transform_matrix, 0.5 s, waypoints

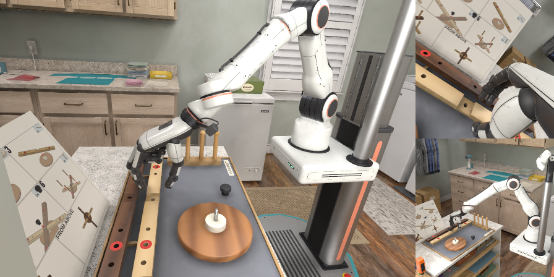R 695 276 61, 8 0 -100, 100 -5 8, 49, tips 21 32 177, 33 101 178, 9 102 178, -14 57 94, -30 55 85. Camera 671 879 448, -17 -91 -39, -98 16 6
matrix: 0.045 0.996 0.078 0.695 0.999 -0.045 -0.002 0.276 0.002 0.078 -0.997 0.061; gripper: 0.049; thumb: 0.021 0.032 0.177; index: 0.033 0.101 0.178; middle: 0.009 0.102 0.178; ring: -0.014 0.057 0.094; little: -0.030 0.055 0.085

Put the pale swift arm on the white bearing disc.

matrix: 0.037 0.996 0.076 0.695 0.999 -0.037 -0.002 0.278 0.001 0.076 -0.997 0.047; thumb: 0.021 0.031 0.177; index: 0.034 0.101 0.178; ring: -0.014 0.057 0.093; little: -0.029 0.055 0.084
